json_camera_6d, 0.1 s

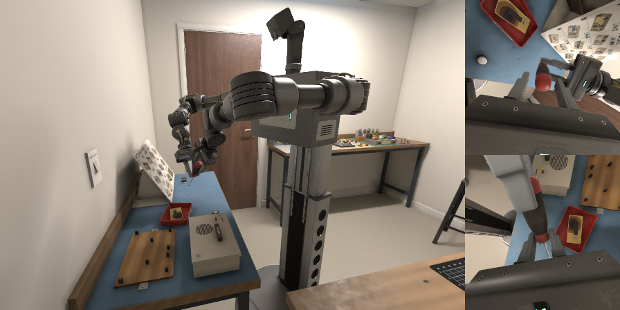R -180 88 967, 34 91 -22, -80 17 -57, 26. L -146 43 907, -39 59 71, -45 -79 41, 52. Base. Camera 518, 0 -96 -27
{"right": {"position": [-0.180, 0.088, 0.967], "rotation": [0.488, -0.373, -0.790, -0.802, 0.165, -0.573], "gripper": 0.026}, "left": {"position": [-0.146, 0.043, 0.907], "rotation": [-0.802, 0.164, -0.574, -0.454, -0.792, 0.408], "gripper": 0.052}, "base": [0.000, 0.000, 0.000]}

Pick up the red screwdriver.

{"right": {"position": [-0.180, 0.088, 0.967], "rotation": [0.487, -0.373, -0.789, -0.802, 0.165, -0.574], "gripper": 0.000}, "left": {"position": [-0.153, 0.053, 0.921], "rotation": [-0.802, 0.162, -0.576, -0.453, -0.793, 0.408], "gripper": 0.052}, "base": [0.000, 0.000, 0.000]}
